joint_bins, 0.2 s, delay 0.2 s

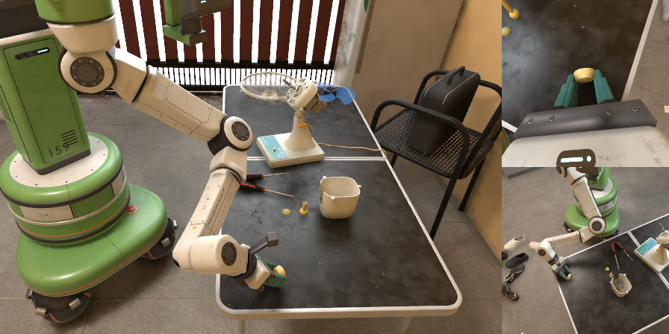R joints 123 -57 -62 109 162 110 -136, 785 126 530, 21 65 -73, 96 -28 3, 33. Torso joints 166. Camera 1112 -351 1294, -52 60 -61, 73 68 3

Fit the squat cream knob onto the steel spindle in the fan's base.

108 129 115 131 116 111 133 53 128
